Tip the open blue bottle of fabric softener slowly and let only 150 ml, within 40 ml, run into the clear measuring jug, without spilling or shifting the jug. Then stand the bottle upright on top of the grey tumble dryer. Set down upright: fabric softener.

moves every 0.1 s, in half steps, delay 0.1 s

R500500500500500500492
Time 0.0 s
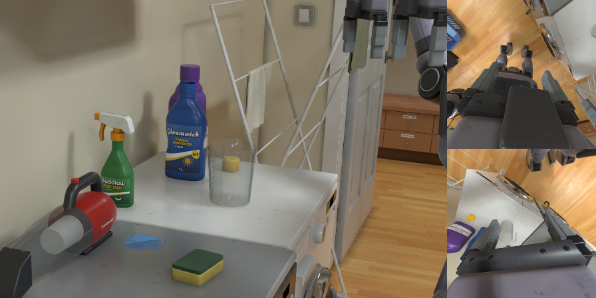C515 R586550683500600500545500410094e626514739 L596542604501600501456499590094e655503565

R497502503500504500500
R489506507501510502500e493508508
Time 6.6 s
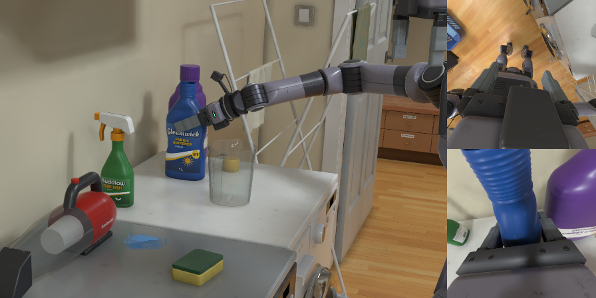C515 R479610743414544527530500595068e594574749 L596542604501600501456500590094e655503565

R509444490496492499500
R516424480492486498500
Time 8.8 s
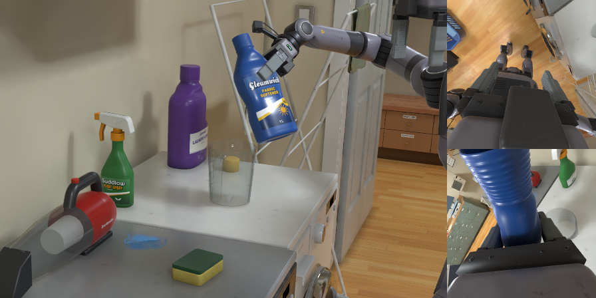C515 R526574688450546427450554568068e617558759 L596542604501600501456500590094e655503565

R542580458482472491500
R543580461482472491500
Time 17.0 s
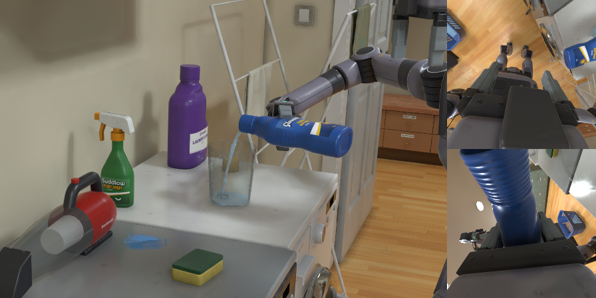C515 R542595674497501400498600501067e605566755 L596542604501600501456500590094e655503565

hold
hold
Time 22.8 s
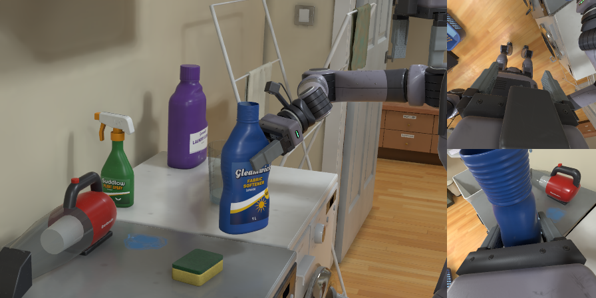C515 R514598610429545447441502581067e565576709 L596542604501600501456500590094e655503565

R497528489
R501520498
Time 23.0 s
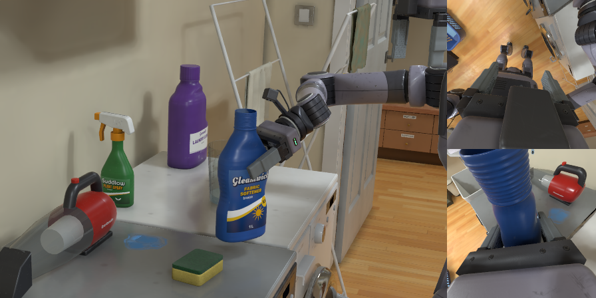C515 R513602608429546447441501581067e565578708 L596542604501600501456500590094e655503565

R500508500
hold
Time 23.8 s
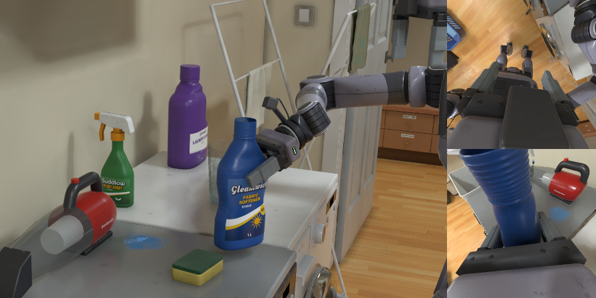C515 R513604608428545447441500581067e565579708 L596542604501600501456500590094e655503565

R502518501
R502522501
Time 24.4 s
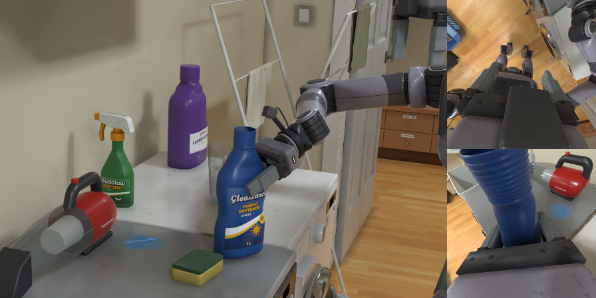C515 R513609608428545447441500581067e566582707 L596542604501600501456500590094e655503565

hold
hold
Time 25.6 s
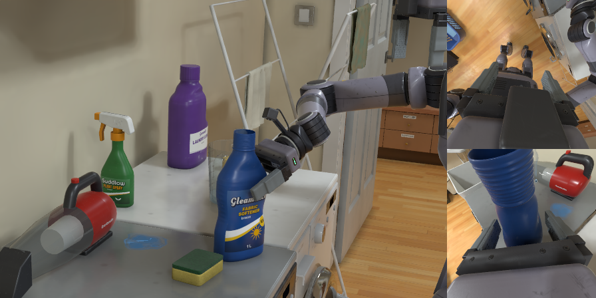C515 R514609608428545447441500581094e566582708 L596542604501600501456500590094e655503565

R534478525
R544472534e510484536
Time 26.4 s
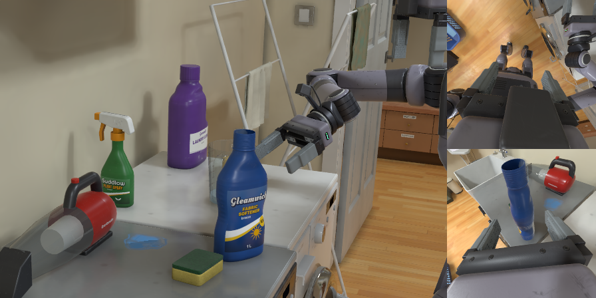C515 R534597622428545447441500581094e571575724 L596542604501600501456499590094e654503565

R520488516
R508492507
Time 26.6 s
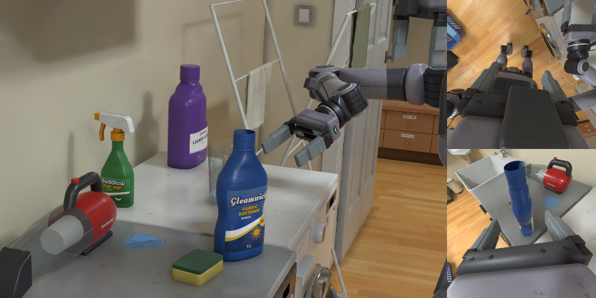C515 R536596624428545447441500581094e572575725 L596542604501600501456499590094e655503565

hold
hold
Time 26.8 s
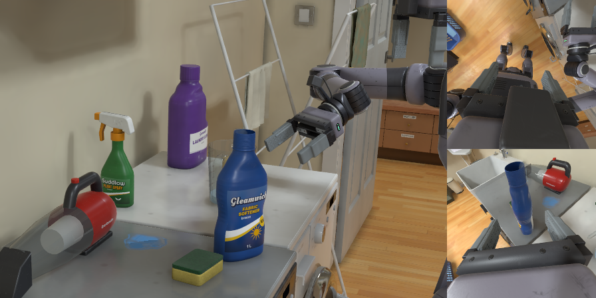C515 R538595625428545447441500581094e572574726 L596542604501600501456499590094e655503565

hold
hold
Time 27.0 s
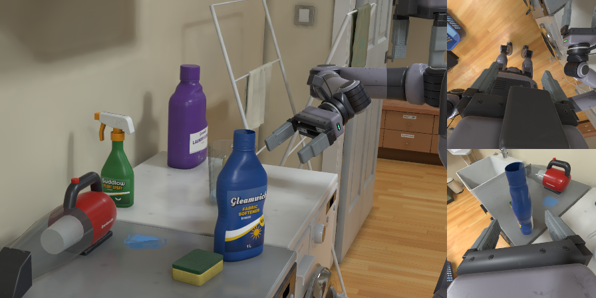C515 R538594625428545447441500581094e572574726 L596542604501600501456499590094e655503565

hold
R500502500
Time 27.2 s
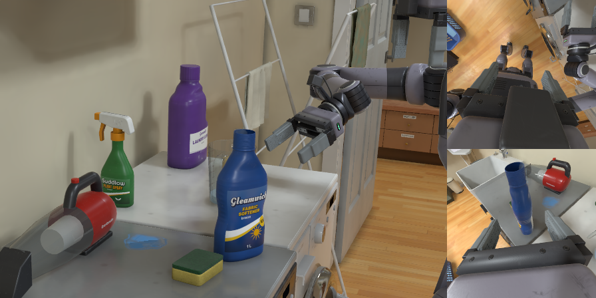C515 R538595625428545447441500581094e572574726 L596542604501600501456499590094e655503565

hold
hold
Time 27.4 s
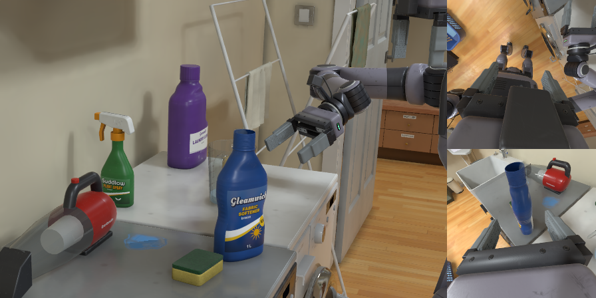C515 R538595625428545447441500581094e572574726 L596542604501600501456500590094e655503565

hold
hold
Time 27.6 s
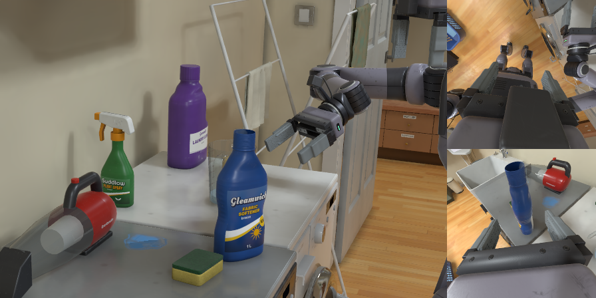C515 R538595625428545447441500581094e572574726 L596542604501600501456500590094e655503565

hold
hold
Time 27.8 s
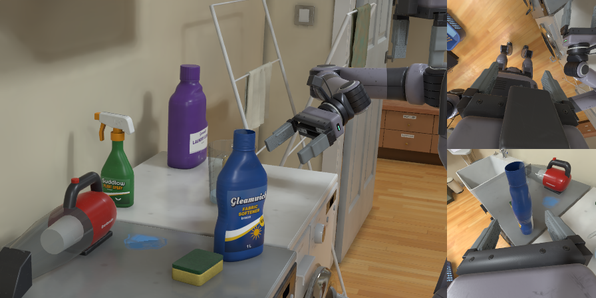C515 R538595625428545447441500581094e572574726 L596542604501600501456500590094e655503565

hold
hold
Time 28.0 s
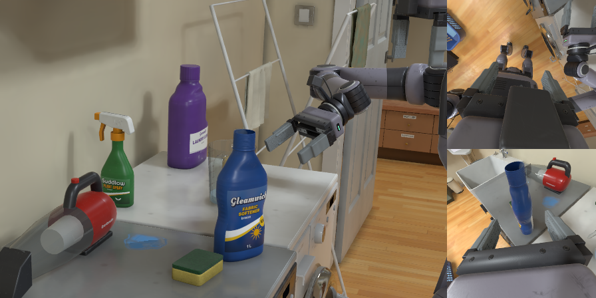C515 R538595625428545447441500581094e572574726 L596542604501600501456500590094e655503565

hold
hold
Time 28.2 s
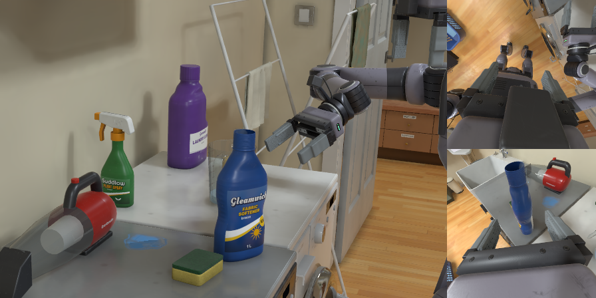C515 R538595625428545447441500581094e572574726 L596542604501600501456500590094e655503565

hold
hold
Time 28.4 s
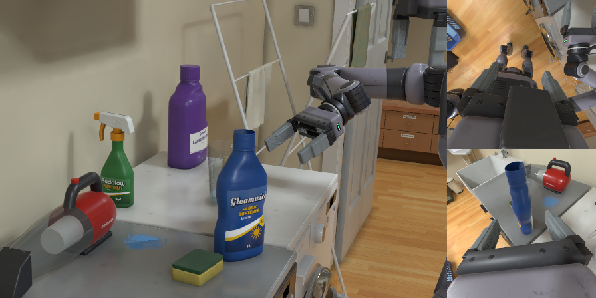C515 R538595625428545447441500581094e572574726 L596542604501600501456500590094e655503565

hold
hold
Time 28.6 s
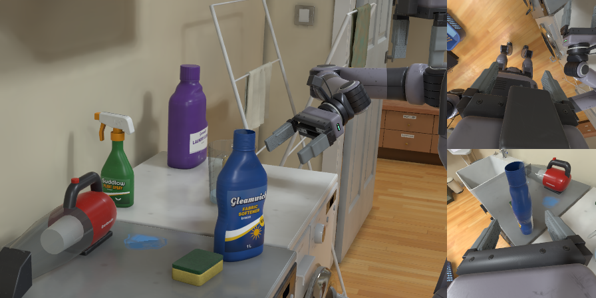C515 R538595625428545447441500581094e572574726 L596542604501600501456500590094e655503565

hold
hold
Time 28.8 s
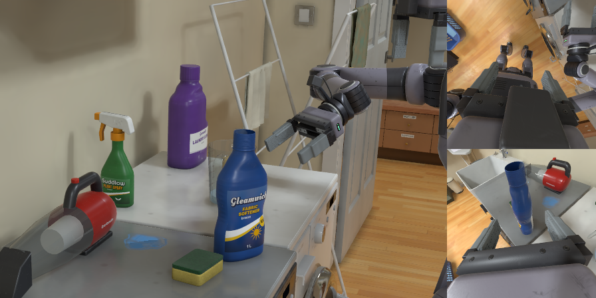C515 R538595625428545447441500581094e572574726 L596542604501600501456500590094e655503565

done
